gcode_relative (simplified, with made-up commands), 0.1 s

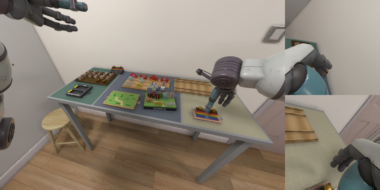R 701 -315 69, -1 -1 -100, 55 -83 0, 98, tips 21 -1 153, 33 117 156, 9 117 155. L 658 301 445, 76 -62 -21, -54 -77 33, 119, tips 21 14 152, 30 -130 154, 6 -130 154. Base. Camera 251 13 454, 78 11 -62, 14 -99 0

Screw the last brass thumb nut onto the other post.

T1 G91 G1 X-0.3 Y-0.4 Z-0.7 A0.1 B0.3 C11.3 S81.4
T1 M100 (thumb) 0.0 3.4 0.1
T1 M100 (index) -0.8 -3.6 0.7
T1 M100 (middle) 0.0 -3.7 0.3
